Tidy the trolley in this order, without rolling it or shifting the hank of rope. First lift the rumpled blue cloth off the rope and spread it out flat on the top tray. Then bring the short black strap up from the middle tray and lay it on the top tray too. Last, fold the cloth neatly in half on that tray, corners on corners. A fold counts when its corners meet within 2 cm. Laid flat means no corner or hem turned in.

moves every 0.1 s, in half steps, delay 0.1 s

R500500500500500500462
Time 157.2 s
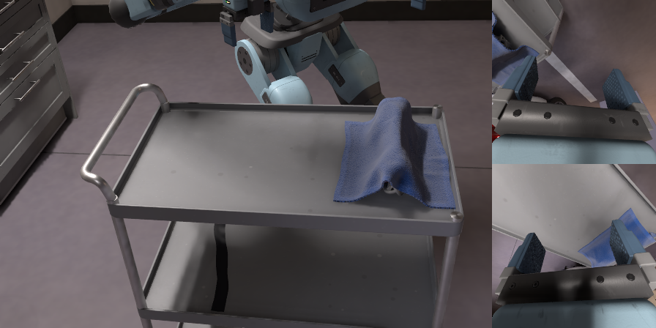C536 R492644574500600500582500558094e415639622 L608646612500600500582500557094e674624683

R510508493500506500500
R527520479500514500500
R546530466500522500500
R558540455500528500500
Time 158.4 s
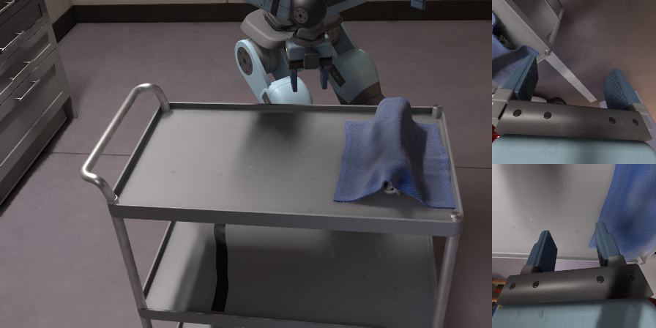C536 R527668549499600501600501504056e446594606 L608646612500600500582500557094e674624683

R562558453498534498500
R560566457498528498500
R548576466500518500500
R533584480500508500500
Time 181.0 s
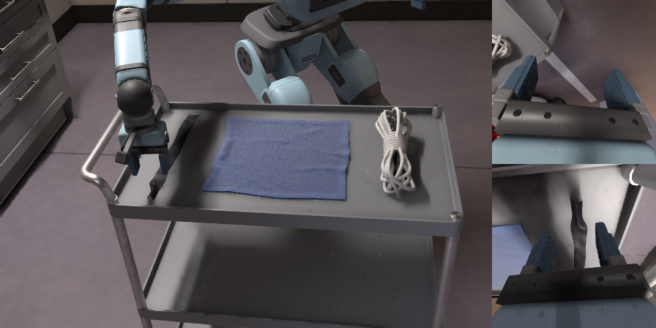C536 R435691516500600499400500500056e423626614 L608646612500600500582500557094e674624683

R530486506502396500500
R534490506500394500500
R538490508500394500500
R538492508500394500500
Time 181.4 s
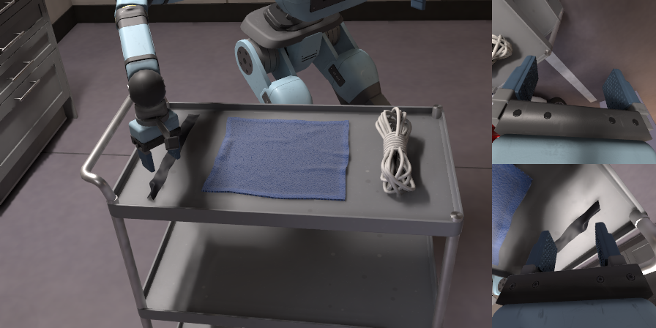C536 R441688518500600500430500429056e422626615 L608646612500600500582500557094e674624683

R536496506500392498500
R536498508500392498500e500504498
R536500508500394500500e500504500
R536504508500394500500e504498494
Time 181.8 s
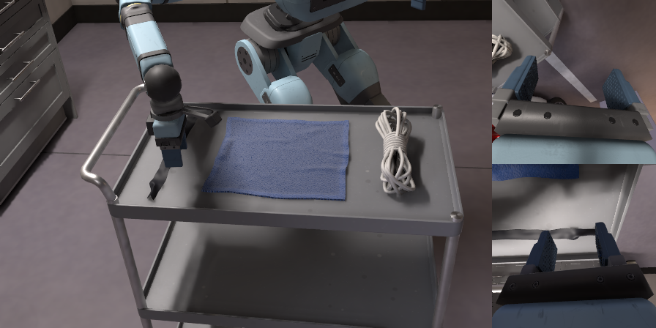C536 R450687520500600500505500400056e422626615 L608646612500600500582500557094e674624683

R538504506500394500500e504498496
R534508506500396500500
R532514508500398500500
R534520508500404500500
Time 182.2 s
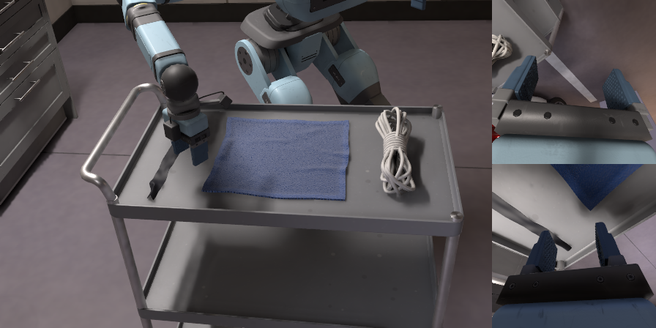C536 R457689521500600500576500435056e423625614 L608646612500600500582500557094e674624683

R532534506502426500500
R524542503500450500500
R514528503500474498500
hold
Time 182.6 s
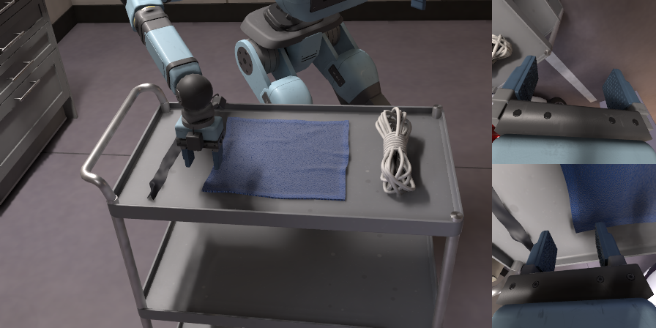C536 R463696523499600500598501479056e425624612 L608646612500600500582500557094e674624683

R500500500500500500500
hold
R500504500
R498528498500500500500
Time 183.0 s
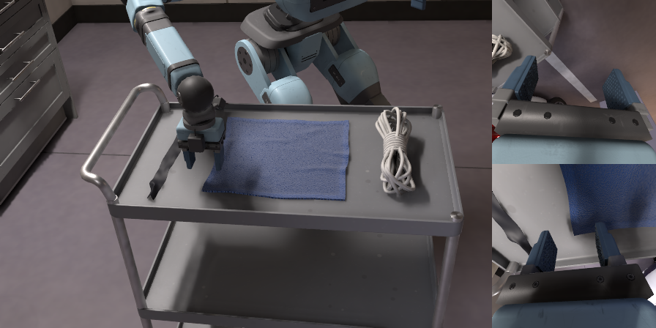C536 R464697523500600500598500480056e425624611 L608646612500600500582500557094e674624683

R498552498500498500500
R500556498
R500546498
R500526498
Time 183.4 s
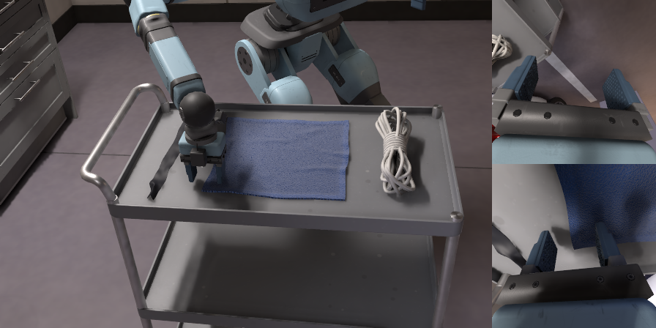C536 R464707522500600500598500481056e428624609 L608646612500600500582500557094e674624683

hold
hold
hold
R498502502500500500460
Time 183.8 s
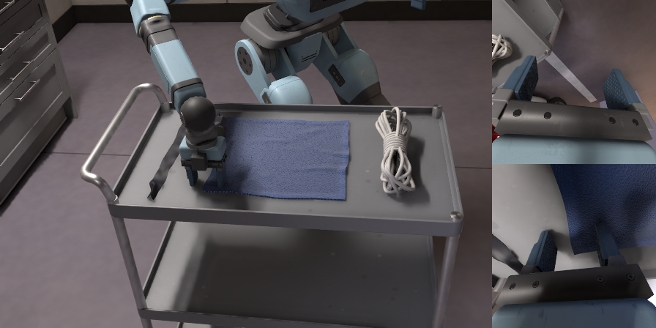C536 R464709522500600500598500481056e429624608 L608646612500600500582500557094e674624683

R498502500500500500460
R500502500500500502460
R500502500502500502460
hold
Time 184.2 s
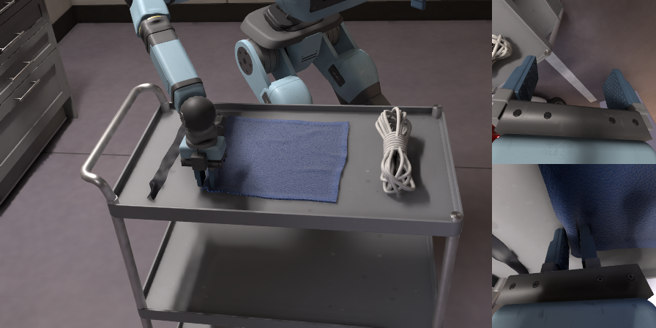C536 R464708522500600500598500481016e429624608 L608646612500600500582500557094e674624683

hold
hold
R498502502
hold
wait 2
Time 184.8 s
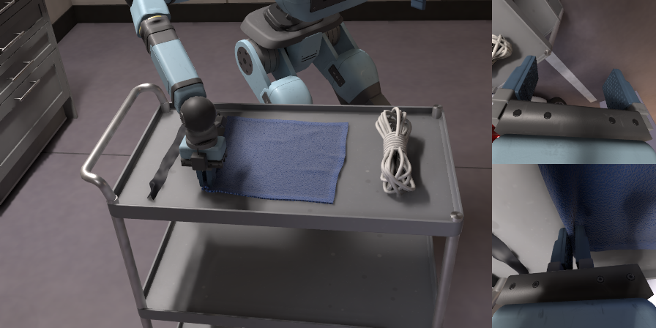C536 R464708522500600500598500481008e429624608 L608646612500600500582500557094e674624683

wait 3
R506490498
R516466497
R530442494
R542428492
